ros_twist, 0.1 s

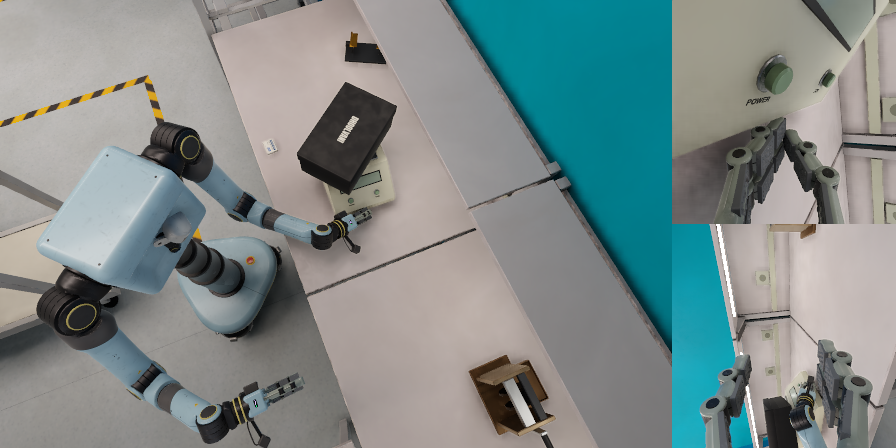R 591 -187 1044, 66 72 -23, -16 -17 -97, 62. L 566 401 837, 43 77 -46, 48 24 84, 0. Camera 649 -55 2103, -13 28 -95, 92 40 -1

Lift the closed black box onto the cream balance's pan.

right_twist: {linear: {x: 0.002, y: -0.007, z: 0.001}, angular: {x: 0.00, y: 0.00, z: 0.00}}
right_gripper: {position: 0.062}
left_twist: {linear: {x: -0.037, y: 0.012, z: 0.000}, angular: {x: -0.05, y: 0.02, z: 0.04}}
left_gripper: {position: 0.000}
